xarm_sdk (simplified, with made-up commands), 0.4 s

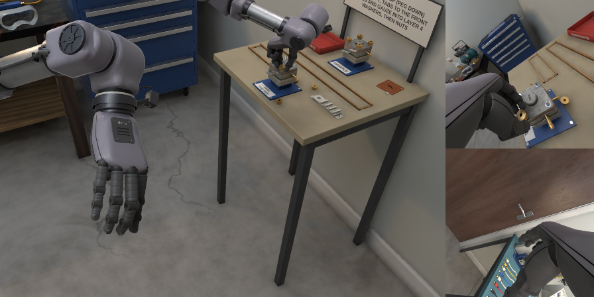R 339 -368 292, -13 -48 -87, 90 -42 10, 96, tips 15 -12 123, 26 105 124, 5 106 125, -16 106 122, -40 102 103. L 267 468 104, 0 0 -100, 91 -42 0, 20, tips 15 -29 125, 22 -65 126, 5 -64 125, -11 -40 66, -27 -38 59. Base. Camera 701 -662 797, -37 65 -66, 86 52 3
right.set_servo_cartesian([338.7, -368.1, 291.5, 173.7, 29.2, 62.2])
right.set_gripper_position(850)
right.move_thumb(15.0, -12.1, 123.1)
right.move_index(25.9, 105.4, 124.4)
right.move_middle(5.0, 106.3, 125.3)
right.move_ring(-16.1, 106.2, 121.7)
right.move_little(-39.7, 102.0, 103.2)
left.set_servo_cartesian([267.5, 467.5, 104.3, -180.0, -0.1, 65.1])
left.set_gripper_position(176)
left.move_thumb(14.7, -29.4, 124.6)
left.move_index(22.0, -64.7, 125.6)
left.move_middle(5.0, -63.8, 124.9)
left.move_ring(-11.3, -39.9, 65.5)
left.move_little(-27.0, -37.6, 59.3)
base.move(0.0, 0.0, 0.0)

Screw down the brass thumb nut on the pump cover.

right.set_servo_cartesian([338.6, -368.0, 291.5, 173.7, 29.2, 62.3])
right.move_thumb(15.0, -12.0, 123.1)
left.set_servo_cartesian([267.3, 466.7, 103.6, -179.9, -0.2, 48.9])
left.set_gripper_position(0)
left.move_thumb(14.7, -35.4, 124.6)
left.move_index(21.0, -58.7, 125.6)
left.move_middle(5.0, -58.6, 125.1)
left.move_ring(-11.5, -39.7, 64.9)
left.move_little(-27.3, -37.5, 59.1)
base.move(-0.1, -0.1, 0.0)
